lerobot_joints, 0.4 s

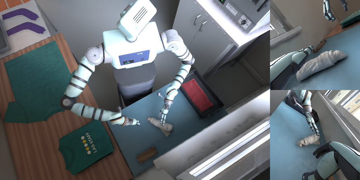R joints 67 57 -80 109 90 -43 7, 432 -92 128, 0 0 -100, 34 94 0, 52, tips 13 7 104, 18 72 105, 4 72 106. L joints 6 38 -36 115 21 -42 50, 408 129 38, 24 -31 -92, -90 29 -33, 25, tips 46 -87 63, 22 -120 81, 3 -129 86. Torso joints 312. Base. Camera 598 -80 1258, -33 4 -94, 21 98 -3
{"right_j1.pos": 67.1, "right_j2.pos": 57.1, "right_j3.pos": -79.5, "right_j4.pos": 108.8, "right_j5.pos": 89.6, "right_j6.pos": -43.2, "right_j7.pos": 6.8, "right_grip.pos": 65, "right_thumb_x.pos": 12.9, "right_thumb_y.pos": 7.2, "right_thumb_z.pos": 104.1, "right_index_x.pos": 17.5, "right_index_y.pos": 71.6, "right_index_z.pos": 105.4, "right_middle_x.pos": 3.7, "right_middle_y.pos": 72.0, "right_middle_z.pos": 105.6, "left_j1.pos": 5.5, "left_j2.pos": 38.3, "left_j3.pos": -36.1, "left_j4.pos": 114.8, "left_j5.pos": 20.9, "left_j6.pos": -41.9, "left_j7.pos": 50.3, "left_grip.pos": 30, "left_thumb_x.pos": 46.4, "left_thumb_y.pos": -87.3, "left_thumb_z.pos": 62.7, "left_index_x.pos": 22.4, "left_index_y.pos": -120.2, "left_index_z.pos": 81.1, "left_middle_x.pos": 3.4, "left_middle_y.pos": -128.7, "left_middle_z.pos": 85.9, "t1.pos": 312.3, "forward.pos": 0.0, "left.pos": 0.0, "turn_left.pos": 0.0}

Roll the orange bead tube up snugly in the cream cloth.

{"right_j1.pos": 67.1, "right_j2.pos": 57.1, "right_j3.pos": -79.5, "right_j4.pos": 108.8, "right_j5.pos": 89.6, "right_j6.pos": -43.2, "right_j7.pos": 6.8, "right_grip.pos": 64, "right_thumb_x.pos": 12.8, "right_thumb_y.pos": 7.0, "right_thumb_z.pos": 104.1, "right_index_x.pos": 17.5, "right_index_y.pos": 72.1, "right_index_z.pos": 105.5, "right_middle_x.pos": 3.7, "right_middle_y.pos": 72.1, "right_middle_z.pos": 105.6, "left_j1.pos": 4.1, "left_j2.pos": 31.4, "left_j3.pos": -36.1, "left_j4.pos": 107.4, "left_j5.pos": 13.8, "left_j6.pos": -38.3, "left_j7.pos": 49.6, "left_grip.pos": 31, "left_thumb_x.pos": 46.4, "left_thumb_y.pos": -87.2, "left_thumb_z.pos": 62.9, "left_index_x.pos": 22.5, "left_index_y.pos": -120.1, "left_index_z.pos": 81.2, "left_middle_x.pos": 3.3, "left_middle_y.pos": -128.6, "left_middle_z.pos": 86.0, "t1.pos": 312.3, "forward.pos": 0.0, "left.pos": -0.2, "turn_left.pos": 0.0}
